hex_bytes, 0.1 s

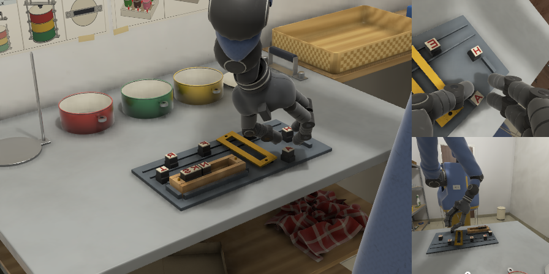R 138 583 1158, 36 81 47, 93 -32 -17, 18, tips 0 -21 176, 15 20 178, -15 20 178. Camera 1465, -1 45 89, 100 2 0

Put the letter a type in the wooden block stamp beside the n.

7B980283175178E922E0C800800800800800800800800800
